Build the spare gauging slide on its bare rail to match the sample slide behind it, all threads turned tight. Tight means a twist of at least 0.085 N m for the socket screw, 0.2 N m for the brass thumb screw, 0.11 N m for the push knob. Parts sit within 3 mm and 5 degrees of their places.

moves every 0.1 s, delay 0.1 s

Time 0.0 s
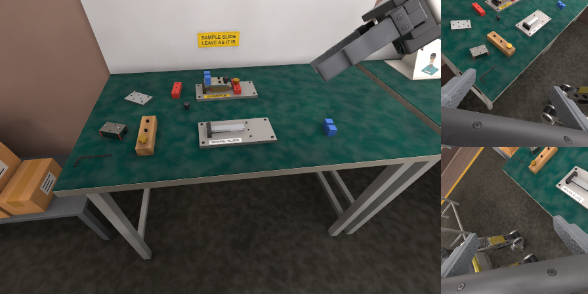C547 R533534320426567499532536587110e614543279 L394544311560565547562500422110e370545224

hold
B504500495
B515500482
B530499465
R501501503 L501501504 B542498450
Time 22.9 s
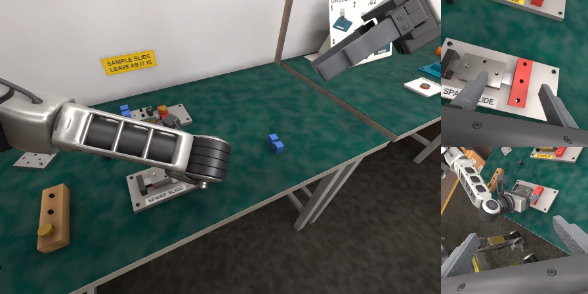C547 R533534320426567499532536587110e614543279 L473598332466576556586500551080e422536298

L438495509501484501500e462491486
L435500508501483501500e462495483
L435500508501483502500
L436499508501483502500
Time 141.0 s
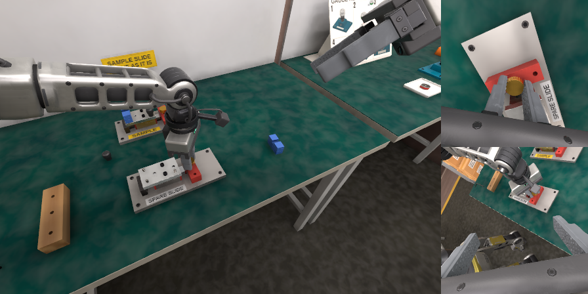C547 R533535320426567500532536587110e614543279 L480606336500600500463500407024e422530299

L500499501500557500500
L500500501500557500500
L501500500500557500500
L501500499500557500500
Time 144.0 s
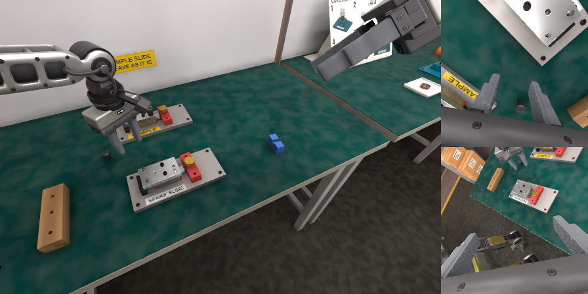C547 R533534320426567499532536587110e614543279 L437597345500600500462500408044e398525287

L461503508501455500500
L466503507501459500500
L471503506500465500500
L480509504500476500500
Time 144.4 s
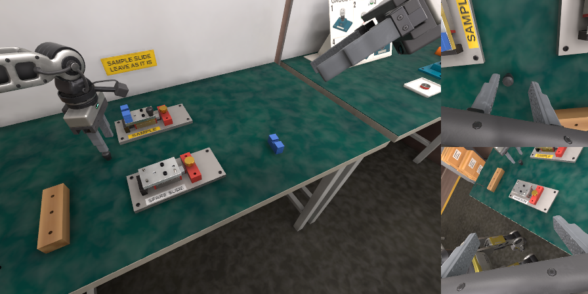C547 R533534320426567499532536587110e614543279 L421599348500600500524500403044e394527283

L489514502500487501500
L495510501500494501500e502502502
Le502497502
hold
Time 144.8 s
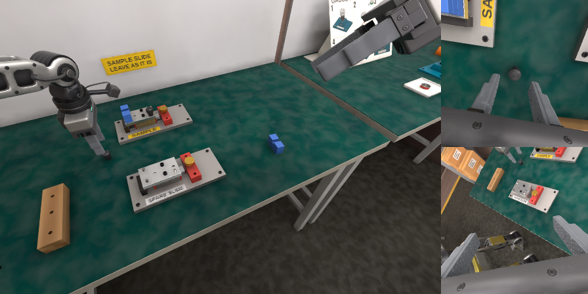C547 R533534320426567499532536587110e614543279 L418603349500600500536500407044e394527284

hold
L501508500
L501516500
L501519500500501500500
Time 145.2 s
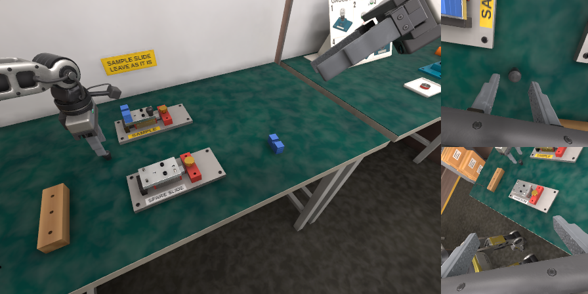C547 R533534320426567499532536587110e614543279 L419605349500600500536500407044e395528284

L500517500
L500514500
L500510500
L500505500
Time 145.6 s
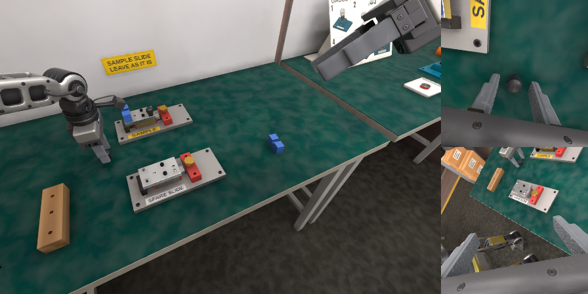C547 R533534320426567499532536587110e614543279 L419612349500600500535500406044e396532285

hold
hold
L500500500500500500460
L500500500500500500460
L500500500500500500467
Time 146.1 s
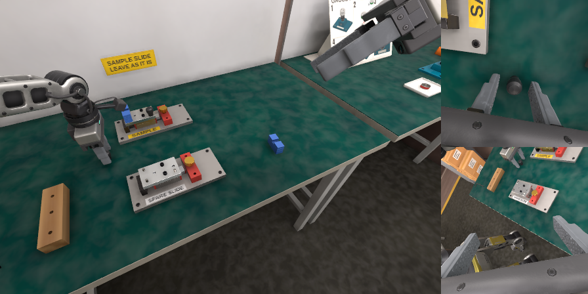C547 R533534320426567499532536587110e614543279 L419613349500600500535500406022e396532285

hold
hold
hold
L501485500500499499500
L503470499500496499500
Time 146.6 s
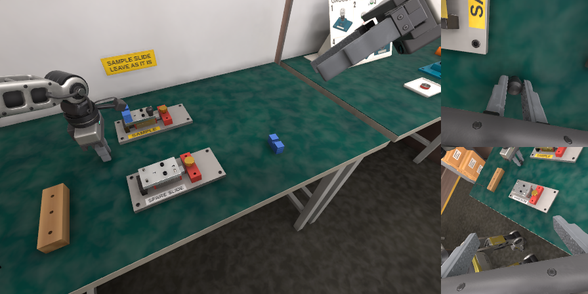C547 R533534320426567499532536587110e614543279 L419610349500600500535500406021e396531285

L510461496500484500500
L518460492500471500500
L526472490500462500500
L530488488499456500500
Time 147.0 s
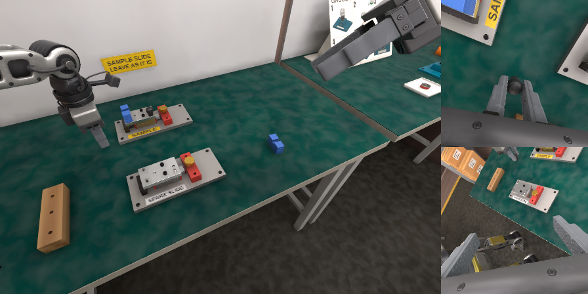C547 R533534320426567499532536587110e614543279 L426595346500600501569501427021e394523283

L531497487499453500500e506491504
L531498487500452500500e507491505
L531497487500452500500e508491505
L531497487500452499500e509492506
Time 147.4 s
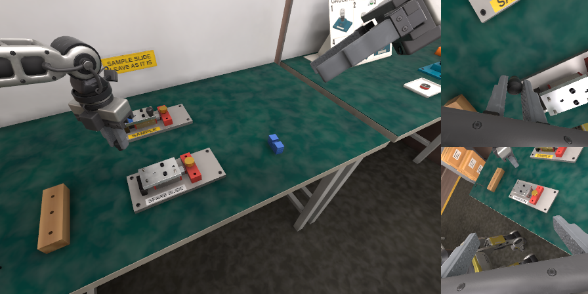C547 R533535320426567499532536587110e614543279 L440594340500600500600500491021e397519285

L531498487500452499500e510492506
L531498487500453500500
L531497488500452500500
L531497487500452499500
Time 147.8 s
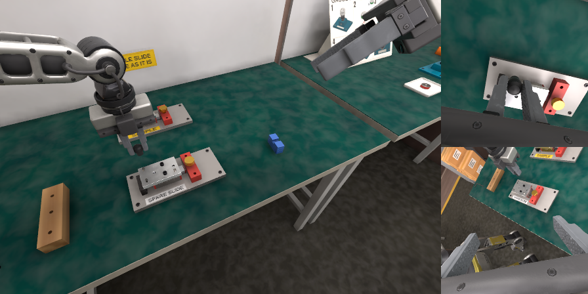C547 R533534320426567499532536587110e613543279 L454592334500600501580500560021e402516288

L531497487500453499500
L530497488499454500500
L527498489499459500500
L522500491500465500500e515492506
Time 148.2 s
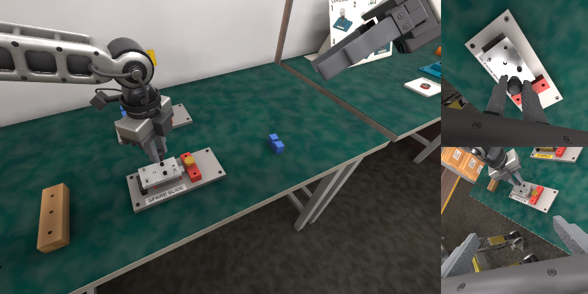C547 R533534320426567499532536587110e613543279 L466591329500600500531500595021e408513291

L515506494500476499500
L509511496500486499500
L504509498500493500500
hold
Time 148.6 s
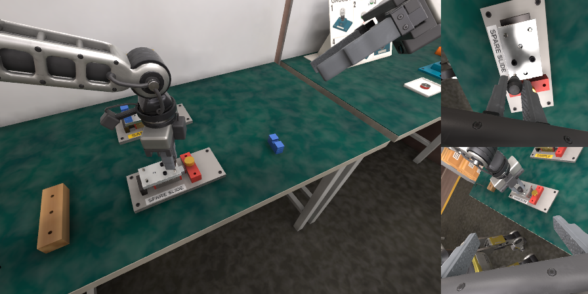C547 R533534320426567499532536587110e614543279 L472594326500600500499500600021e413512293

hold
hold
L500504501
L500508502
L500509501
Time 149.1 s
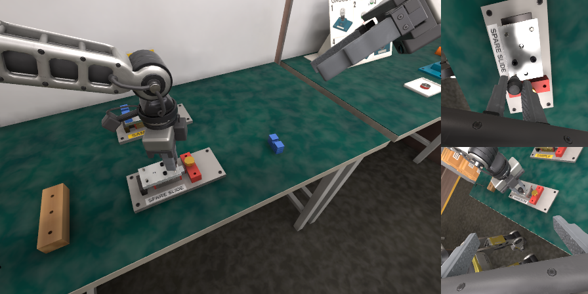C547 R533534320426567499532536587110e614543279 L472595326500600500498500600021e413513294

L500508500
L500506500
L500505500
L500503500
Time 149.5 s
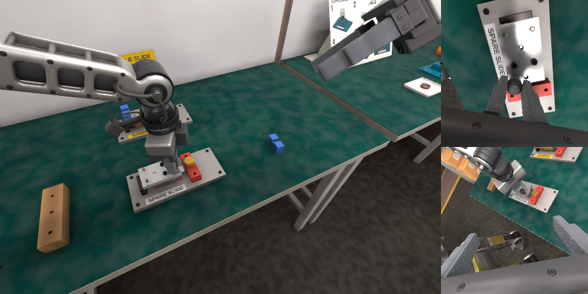C547 R533534320426567499532536587110e613543279 L472599327500600500498500600021e414515294

hold
hold
L500502500500524500500
L500502500500548500500
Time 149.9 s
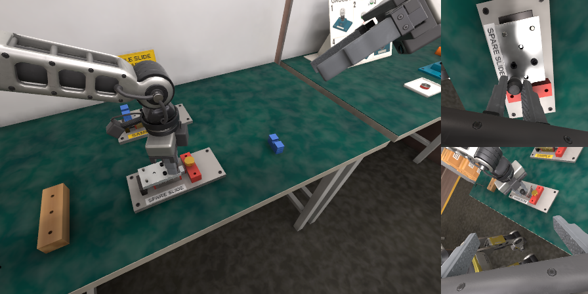C547 R533534320426567500532536587110e613543279 L472599327500600500503500600021e414515294

L500502501500556500500
L500502501500557500500
L500502500500557500500e499503500
L500502500501557500500
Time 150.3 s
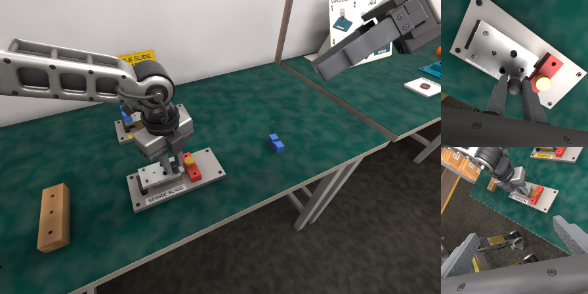C547 R533534320426567500532536587110e614543279 L472599327500600500583500555021e413518294

L500502500501557500500
L500502501500557500500
L500502500500557500500
L500502500500556500500e499502500
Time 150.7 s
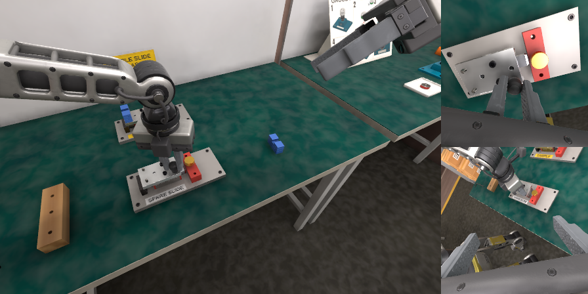C547 R533534320426567500532536587110e614543279 L472599327500600500598500483021e412519294

L500502500500557500500
L500502500500557500500
L500502500500557500500
L500502500500557500500
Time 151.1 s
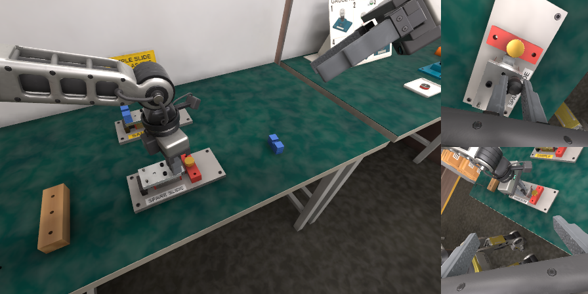C547 R533535320426567499532536587110e614543279 L472599327500600500541500409021e411521294

L500502500500557500500
L500502500500557500500e500501500
L500502500500557500500
L500502500500557500500
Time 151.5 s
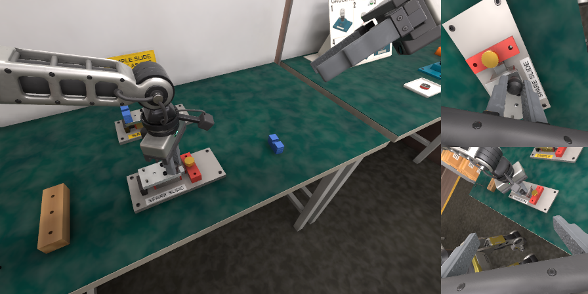C547 R533535320426567500532536587110e614543279 L472599327500600500467500406021e411522294

L500501500500556500500
L500501500500556500500
L500501500500557500500
L500501500500557500500e500500500
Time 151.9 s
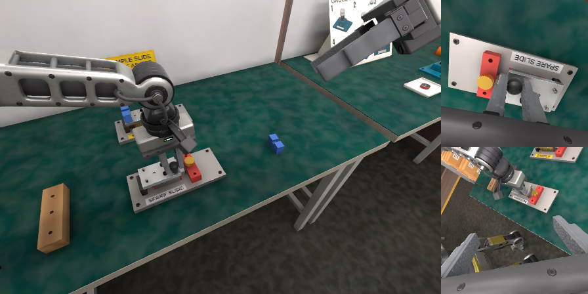C547 R533534320426567499532536587110e614543279 L472599327500600500404500474021e411524294

L500501500500557500500
L500501500500557500500
L500501500500556500500
L500501500500552500500
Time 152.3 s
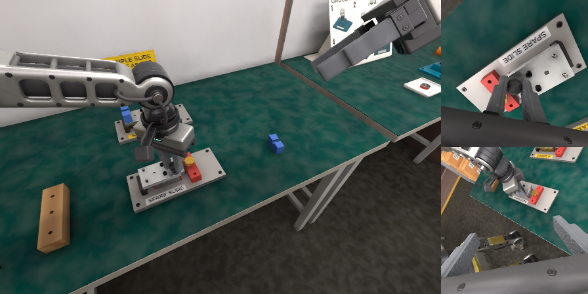C547 R533534320426567499532536587110e614543279 L472599327500600500418500557021e410524294

L500501500500532500500
L500501500500511500500
hold
hold
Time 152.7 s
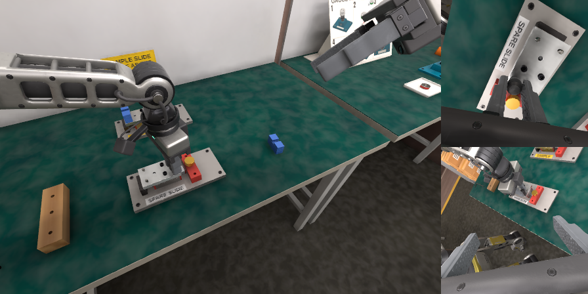C547 R533534320426567499532536587110e614543279 L472599327500600500437500578021e410525294

L500501500500500500510
L500501500500500500509
hold
hold
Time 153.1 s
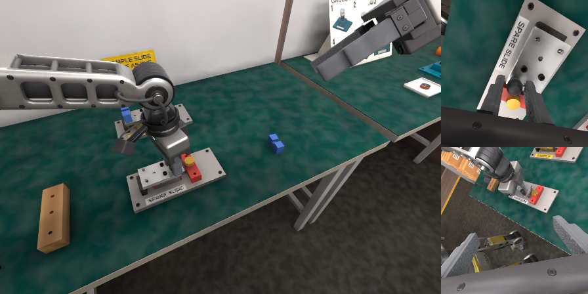C547 R533535320426567499532536587110e614543279 L472599327500600500438500578030e410525294

L500500500501495500500
L500500500500476500500e501495500
L500500500500455500500
L500500501500446500500
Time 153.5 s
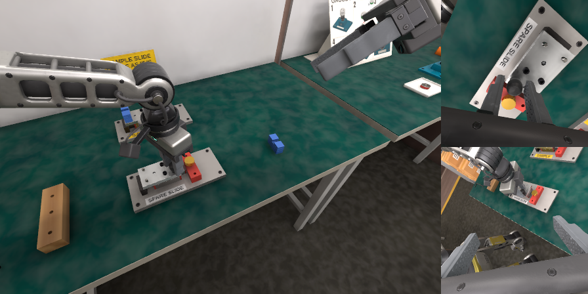C547 R533534320426567500532536587110e614542279 L472599327500600500420500560030e411524294

L500500500500444500500
L500500500500444500500
L500500500500444500500
L500500500500444499500e500497500
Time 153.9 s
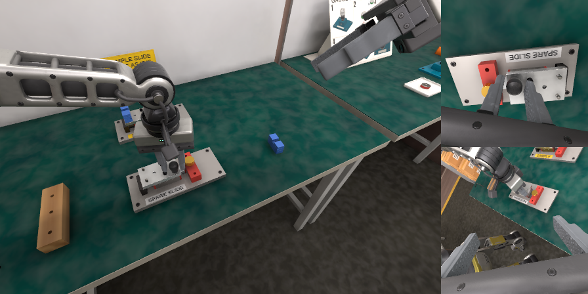C547 R533534320426567499532536587110e613543279 L472599327500600500405500468030e411524294

L500500500500444499500
L500500500500444500500
L500501500500444500500
L500500500500444500500e502494500
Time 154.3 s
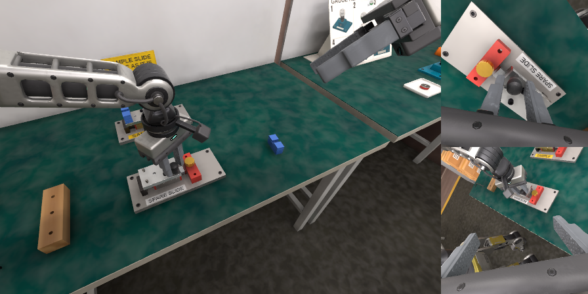C547 R533535320426567499532536587110e614543279 L472600327500600500463500407030e411523294

L500500500500444500500
L500500501500445500500
L500500500500445500500
L500500500500444500500
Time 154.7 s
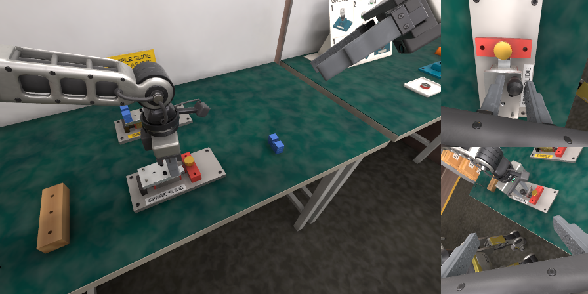C547 R533534320426567499532536587110e614543279 L472599327500600500546500411030e412521294

L500500500500444500500
L500500500500444500500e501495500
L500500500500444500500
L500500500500444500500
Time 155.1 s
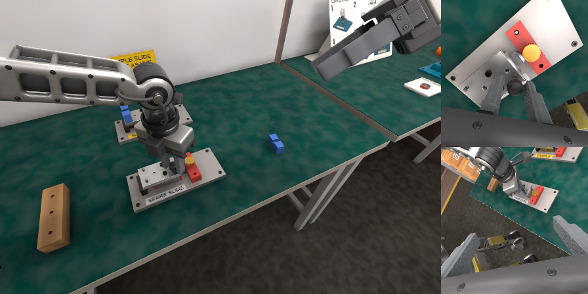C547 R533535320426567499532536587110e614543279 L472600327500600500594500466030e412520294

L500501500500444500500
L500500500500445500500e502495500
L500500500500445500500
L500500500500444500500
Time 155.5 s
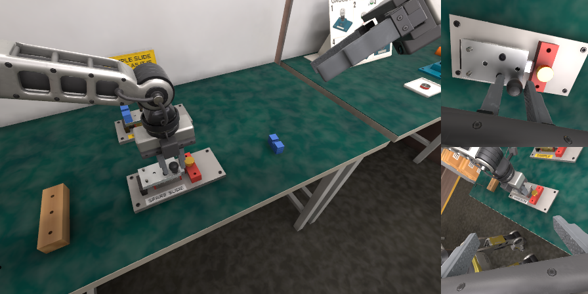C547 R533534320426567500532536587110e614543279 L472600327500600500587500549030e412519294

L500500500500448500470
L500500500500468500500
L500500500500489500500
hold
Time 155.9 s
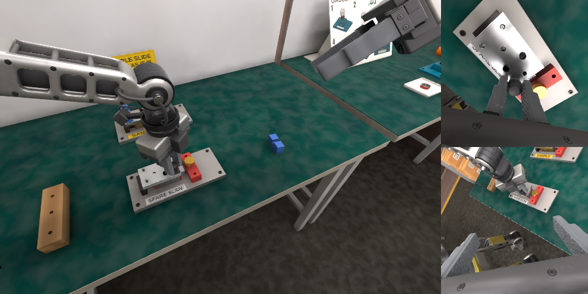C547 R533534320426567499532536587110e614543279 L472600327500600500543500590021e413518294

L500500500500504500500
L500500500500524500500
L500500500500545500500e500500500
L500500500500554500500
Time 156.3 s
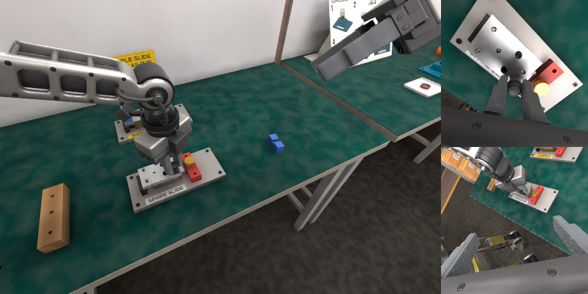C547 R533534320426567499532536587110e614543279 L472600327500600500572500569021e413518294

L500500500500556500500
L500500500500556500500
L500500500500556500500
L500500500500556500500
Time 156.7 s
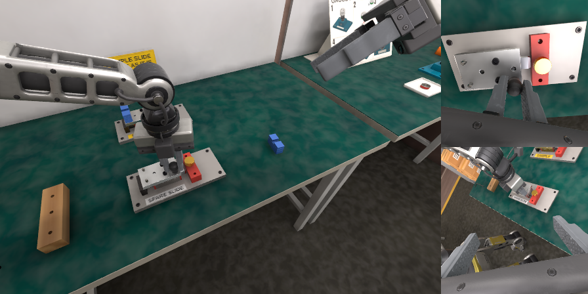C547 R533534320426567499532536587110e614543279 L472600327500600500600500501021e412519294

L500500500500556500500e500501500
L500500500500556500500
L499500500501557500500
L499500500501557500500
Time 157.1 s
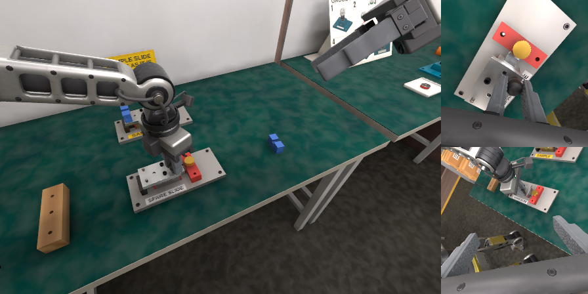C547 R533534320426567499532536587110e613543279 L472600327501600500557500418021e411521294

L500500500500556501500
L500500500500556501500e500500500
L500500500500556500500
L500500500500556500500
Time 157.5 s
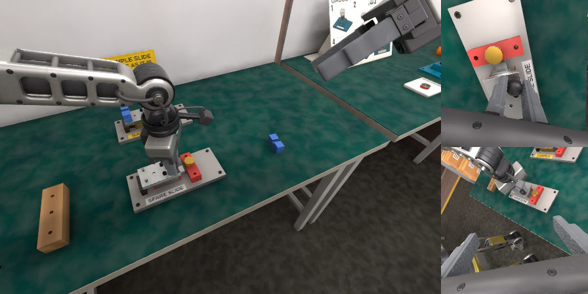C547 R533534320426567499532536587110e613543279 L472600327500600500475500403021e411522294

L500500501500556500500
L500500501500556500500
L500500501500556500500e498500499
L500500500500556500500
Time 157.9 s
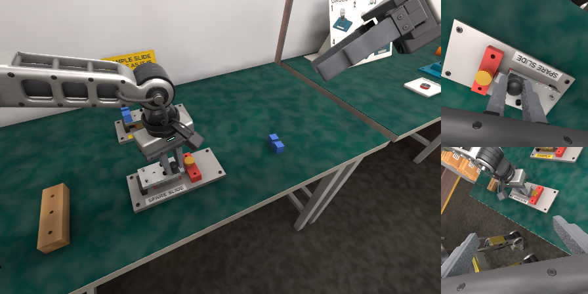C547 R533534320426567499532536587110e614543279 L472600327500600500410500456021e411524294

L500500500500556500500
L500500500500556500500
L500500500500556500500e500500500
L501500500500556500500
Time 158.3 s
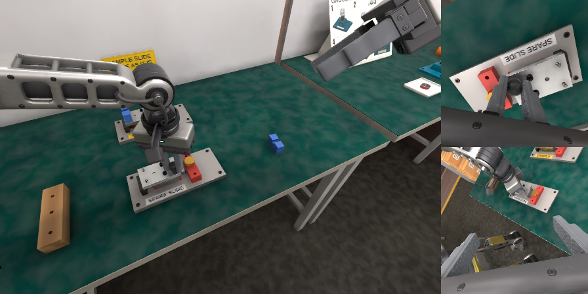C547 R533534320426567499532536587110e614543279 L472600327500600500404500529021e411525294

L501500500500552500500
L500500500500532500500
L500500500500511500500
hold
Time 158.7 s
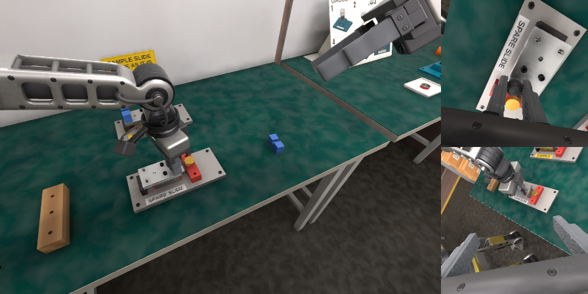C547 R533534320426567499532536587110e614543279 L472600327500600500438500579021e410525294

hold
L500500500500500500510
L500500500500500500509
hold
hold
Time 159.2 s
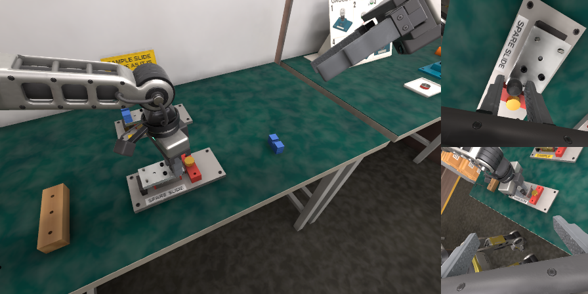C547 R533534320426567499532536587110e614543279 L472600327500600500439500579030e410525294

L500500500500496500500
L500500500500476500500
L500500500500455500500e501495500
L500500500500446500500
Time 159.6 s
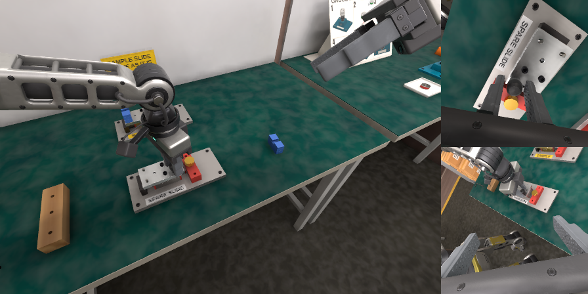C547 R533534320426567499532536587110e614543279 L472600327500600500420500561030e411524294

L500500500500444500500
L500500500500444499500
L500500500500444499500
L500500500500444500500
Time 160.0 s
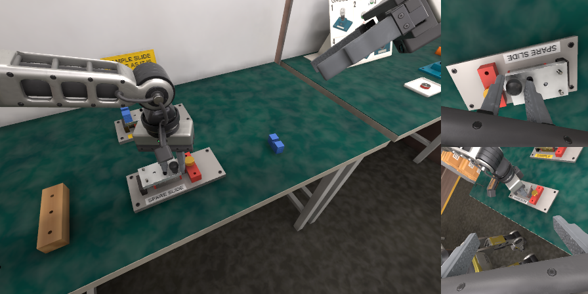C547 R533534320426567499532536587110e613543279 L472600327500600500400500490030e411524294

L500500500500444500500e503495501
L500500500500444500500
L500500500500444500500
L500500500500444500500
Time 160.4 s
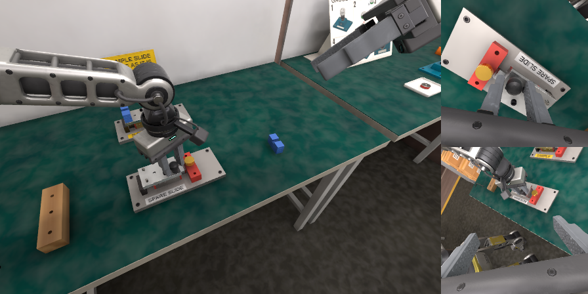C547 R533534320426567499532536587110e613543279 L472600327500600500443500418030e411522294

L500500500500444500500
L500500500500444500500
L500500500500444500500e501495500
L500500500500444500500
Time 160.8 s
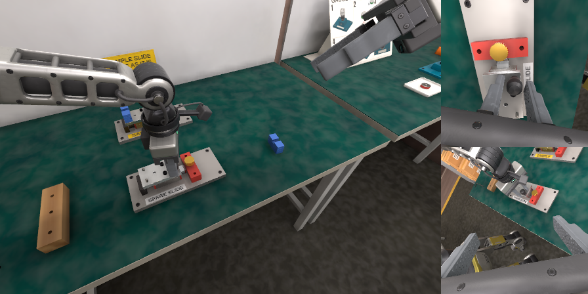C547 R533534320426567499532536587110e613543279 L472600327500600500525500403030e411522294

L500500500500444500500
L500499500500444500500
L500499500501444500500
L500500500501444500500e502494500
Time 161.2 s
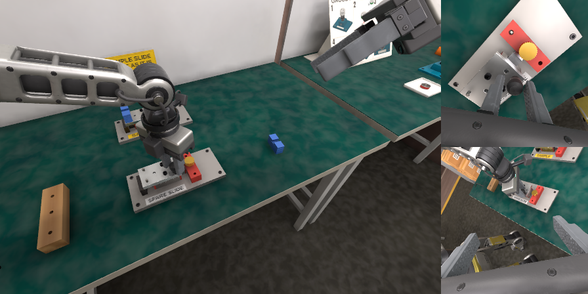C547 R533534320426567499532536587110e614543279 L472600327500600500590500456030e412521294

L500500500500444500500
L500500500500444500500
L500500500500444500500
L500500500500444499500
